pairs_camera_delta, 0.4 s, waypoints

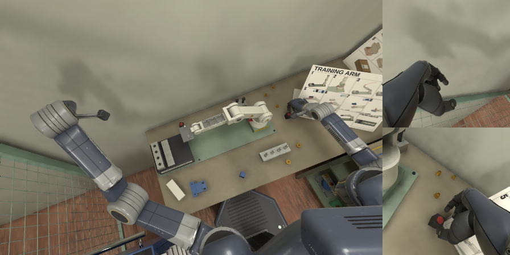R 564 -85 1061, 12 40 91, -21 -89 41, 23, tips 15 20 124, 15 73 126, 7 43 74, -10 40 66, -21 39 59. L -401 -9 632, -36 52 78, 33 85 -41, 21, tips 15 -21 125, 15 -72 126, 6 -44 75, -10 -40 66, -21 -39 60. Base. Camera 1065, -13 -39 -91

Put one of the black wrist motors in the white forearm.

R: position x=+3 y=+9 z=+20 rotation rx=+0.1 ry=+0.3 rz=+0.6 grip=+1 thumb thumb_x=+0 thumb_y=+0 thumb_z=+0 index index_x=+0 index_y=+0 index_z=+0 middle middle_x=+0 middle_y=+0 middle_z=+0 little little_x=+0 little_y=+0 little_z=+0 | L: position x=+0 y=+0 z=+0 grip=+1 thumb thumb_x=+0 thumb_y=+1 thumb_z=+0 index index_x=+0 index_y=+0 index_z=+0 middle middle_x=+0 middle_y=+0 middle_z=+0 little little_x=+0 little_y=+0 little_z=-1 | base forward=+0 left=+0 turn_left=+0.0
